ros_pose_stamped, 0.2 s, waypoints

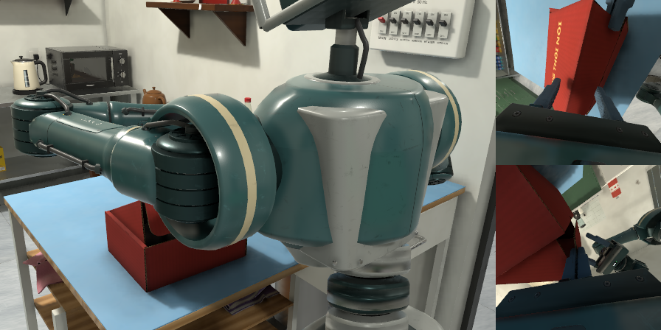R 368 -102 153, 4 100 0, -94 4 33, 2. L 377 11 194, 53 0 -85, -85 2 -53, 66. Base. Camera -368 501 570, 72 -61 -33, -64 -77 3
right_pose: {position: {x: 0.3677, y: -0.1016, z: 0.1526}, orientation: {x: -0.398, y: 0.584, z: 0.569, w: 0.421}}
right_gripper: {position: 0.0021}
left_pose: {position: {x: 0.3767, y: 0.0113, z: 0.1942}, orientation: {x: -0.672, y: 0.688, z: -0.193, w: 0.194}}
left_gripper: {position: 0.0658}
base: {forward: 0.0000, left: 0.0000, turn_left: 0.000}

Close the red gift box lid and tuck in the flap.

right_pose: {position: {x: 0.3676, y: -0.1018, z: 0.1526}, orientation: {x: -0.400, y: 0.583, z: 0.568, w: 0.422}}
right_gripper: {position: 0.0000}
left_pose: {position: {x: 0.3775, y: 0.0102, z: 0.1932}, orientation: {x: -0.672, y: 0.687, z: -0.195, w: 0.195}}
